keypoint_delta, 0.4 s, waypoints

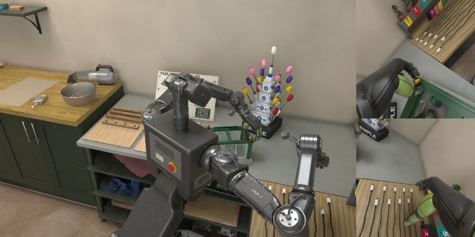R 515 811 899, 0 100 0, 74 0 67, 96, tips 15 -12 123, 21 106 124, 4 106 125, -13 107 122, -28 104 102. L 368 900 1247, 0 100 1, -84 0 54, 28, tips 16 -25 125, 24 -68 125, 6 -68 125, -10 -41 63, -22 -40 57. Base. Camera 1065, -1 53 85, 100 1 0

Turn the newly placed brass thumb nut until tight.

R500500500500500500500500500t500500500 L500500500497500473504500526t501500500i500500500m500500500r500501502l501501502 B501500501
